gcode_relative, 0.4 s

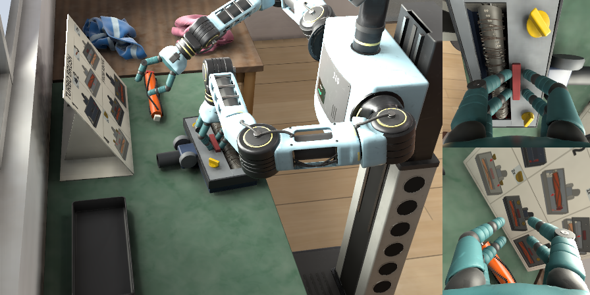R 540 -308 933, 78 23 -58, 61 -48 63, 35, tips 19 -25 131, 19 26 131, -19 26 131, -19 -26 131. L 376 -119 862, 0 0 -100, 100 10 0, 15, tips 19 18 131, 19 -14 132, -19 -15 131, -19 17 131. Base. Camera 635 1158 1905, -16 -76 -63, -98 18 4

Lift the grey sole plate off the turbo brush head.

T1 G91 G1 X0.0 Y0.0 Z0.0 A0.0 B0.0 C0.0 S35.1
T2 G91 G1 X0.0 Y0.0 Z0.0 A0.0 B0.0 C0.0 S9.1
T2 M100 (thumb) 0.0 -5.1 0.0
T2 M100 (index) 0.0 -2.5 -0.7
T2 M100 (middle) 0.0 -0.2 0.1
T2 M100 (ring) 0.0 0.4 0.0
